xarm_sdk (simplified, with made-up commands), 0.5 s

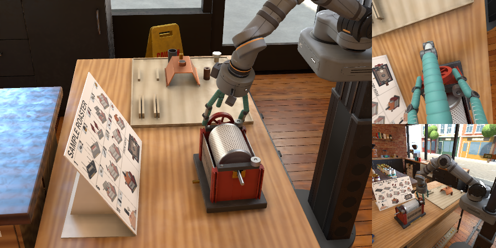R 494 258 131, 16 -26 -95, -89 -46 -3, 101. Base. Camera 741 1432 877, -10 -83 -54, -99 11 2
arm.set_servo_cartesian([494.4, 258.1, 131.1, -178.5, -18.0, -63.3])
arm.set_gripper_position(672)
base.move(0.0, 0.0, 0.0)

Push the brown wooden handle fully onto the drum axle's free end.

arm.set_servo_cartesian([493.6, 260.4, 134.2, -178.5, -18.0, -63.4])
arm.set_gripper_position(739)
